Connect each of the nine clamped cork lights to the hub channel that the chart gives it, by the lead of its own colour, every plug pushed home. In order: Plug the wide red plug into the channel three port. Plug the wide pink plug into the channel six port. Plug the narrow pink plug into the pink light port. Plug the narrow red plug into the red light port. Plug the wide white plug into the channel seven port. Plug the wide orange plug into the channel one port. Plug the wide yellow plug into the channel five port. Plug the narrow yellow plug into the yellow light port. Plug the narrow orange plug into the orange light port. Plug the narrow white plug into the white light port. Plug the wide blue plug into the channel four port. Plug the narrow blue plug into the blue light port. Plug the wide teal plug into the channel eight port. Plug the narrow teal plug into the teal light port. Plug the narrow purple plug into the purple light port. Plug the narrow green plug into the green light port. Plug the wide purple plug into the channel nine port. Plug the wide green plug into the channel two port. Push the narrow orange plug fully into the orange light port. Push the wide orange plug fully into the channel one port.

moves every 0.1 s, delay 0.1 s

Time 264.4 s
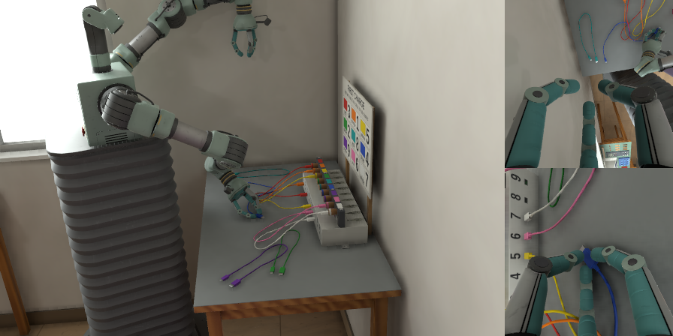C523 R490721667558564449452577542014t500485646i515503646m485503646e473647639 L490592763500600500537500407030t500523647i520489647m480489647e421548758

Rt500504500
Rt500504500
Rt500504500
Rt500504500
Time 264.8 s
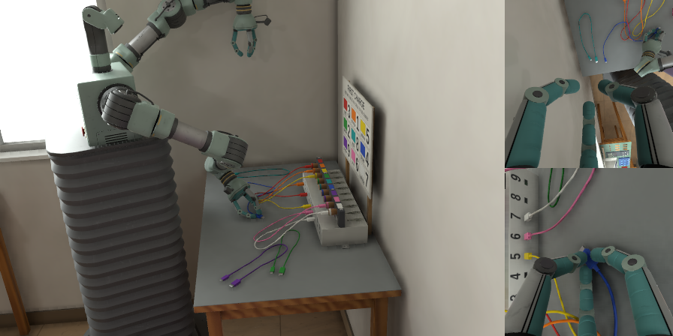C523 R490721667558564449452577542011t500490646i515503645m485503645e473647639 L490592763500600500537500407030t500523647i520489647m480489647e421548758

Rt500505500
Rt500501500i499505501
Rt500504497i492501497m507501498
Rt500508494i486498494m513498494
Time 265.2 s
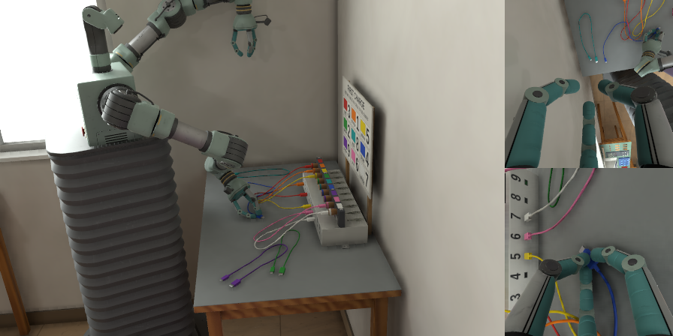C523 R490721667558564449452577542008t500493646i514503645m485503645e473647639 L490592763500600500537500407030t500523647i520489647m480489647e421548758

R499501498t500511493i483495491m517496492
R499494498i484496492
R499487498
R499478498t500507496
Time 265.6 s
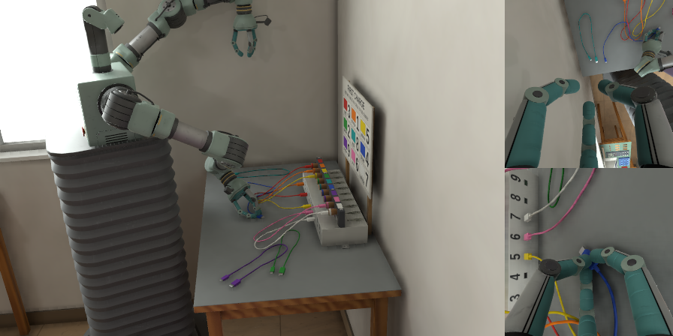C523 R490720667558564449452577542004t500497644i513503645m486504645e474647639 L490592763500600500537500407030t500523647i520489647m480489647e421548758

R499472499t500505497i484495491
R499477499m517495491
Ri483495491
Rt500504498
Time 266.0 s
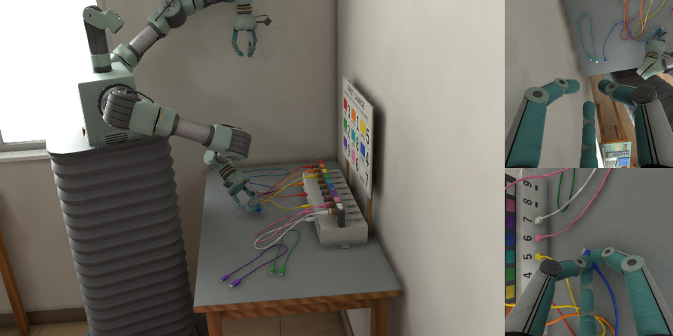C523 R490713667558564450452577542004t500497643i513503645m486504645e477640639 L490592763500600500537500407030t500523647i520489647m480489647e421548758

hold
hold
R505495498500497500500
R512492497500492500500
R519489496500485499500
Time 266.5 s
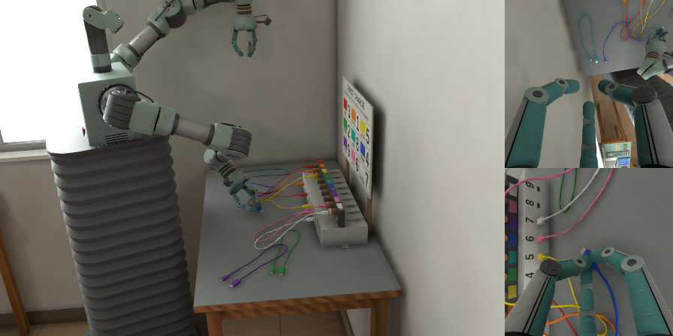C523 R491713667558564450451577541004t500497644i513503645m486504645e477640638 L490592763500600500537500407030t500523647i520489647m480489647e421548758

R523488495500479498500t500504498
R526488495500474496500m518496491
R528489496500471496500i482496491e507495459
R530491498499468495500e508488462
